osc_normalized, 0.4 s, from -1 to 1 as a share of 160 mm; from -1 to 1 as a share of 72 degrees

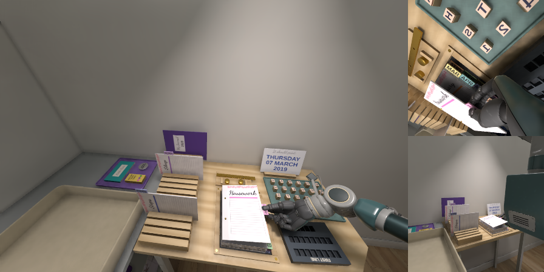R 413 -229 80, 11 99 -7, 1 -7 -100, 0, tips 15 41 124, 24 54 125, 6 54 125, -10 42 56, -22 41 51. Base. Camera 141 -5 581, 84 0 -55, 0 -100 0

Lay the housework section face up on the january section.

[0.000, -0.008, -0.010, 0.000, 0.000, 0.000, 1.00, 0.000, 0.000, 0.000, 0.000, 0.000, 0.000, 0.000, 0.000, 0.000, 0.000, 0.000, 0.000, 0.000, 0.000, 0.000, 0.000, 0.000, 0.000]
